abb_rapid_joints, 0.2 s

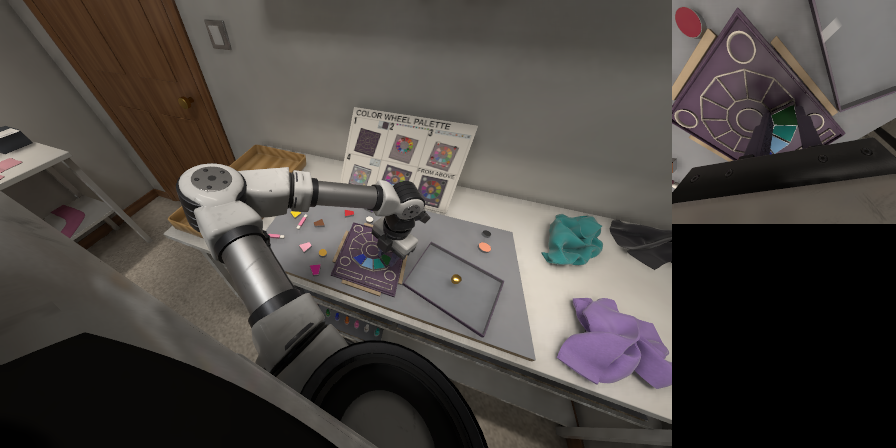R joints -72 102 100 126 86 75 -30, 625 68 807, 0 0 -100, -40 -92 0, 32. Torso joints 571. Base. Camera 240 36 1359, 59 30 -75, 46 -89 0
MoveAbsJ [-71.5,101.8,99.5,125.9,86.0,75.5,-29.5], vmax, fine, tool0;
g_MoveTo 32.0;
Set_torso [570.7];
Set_base [0.0,0.0,0.0];

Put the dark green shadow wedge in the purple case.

MoveAbsJ [-71.5,101.4,100.3,125.9,86.8,75.1,-29.6], vmax, fine, tool0;
g_MoveTo 26.1;
